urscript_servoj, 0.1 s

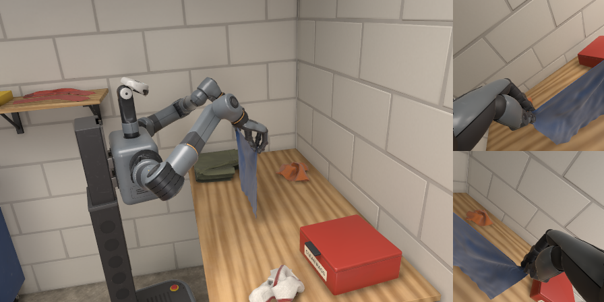R joints -29 103 64 129 96 -78 52, 465 -307 356, 6 8 -99, 99 -9 6, 0, tips 14 43 122, 24 48 124, 6 51 126, -13 47 121. L joints 89 48 -48 118 72 -94 73, 509 -37 353, 3 -9 -100, -97 25 -5, 0, tips 17 -40 124, 24 -53 125, 6 -47 124, -13 -48 121. Torso joints 568. Base. Camera -79 -1425 844, 33 87 -37, 92 -38 -6
servoj([-0.5117, 1.7973, 1.1205, 2.2470, 1.6705, -1.3593, 0.9040]) # right
rq_move(255) # right
set_thumb([0.014, 0.043, 0.122]) # right
set_index([0.024, 0.048, 0.124]) # right
set_middle([0.006, 0.051, 0.126]) # right
set_ring([-0.013, 0.047, 0.121]) # right
servoj([1.5579, 0.8372, -0.8454, 2.0675, 1.2565, -1.6420, 1.2773]) # left
rq_move(255) # left
set_thumb([0.017, -0.040, 0.124]) # left
set_index([0.024, -0.053, 0.125]) # left
set_middle([0.006, -0.047, 0.124]) # left
set_ring([-0.013, -0.048, 0.121]) # left
set_torso([0.568])
set_base([0.000, 0.000, 0.0000])

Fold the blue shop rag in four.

set_thumb([0.023, 0.080, 0.100]) # right
set_index([0.022, 0.025, 0.112]) # right
set_middle([0.006, 0.037, 0.118]) # right
set_ring([-0.012, 0.048, 0.121]) # right
servoj([1.5579, 0.8372, -0.8453, 2.0671, 1.2568, -1.6424, 1.2761]) # left
set_thumb([0.023, -0.080, 0.101]) # left
set_index([0.022, -0.027, 0.112]) # left
set_middle([0.006, -0.035, 0.117]) # left
set_base([0.000, 0.000, -0.0001])
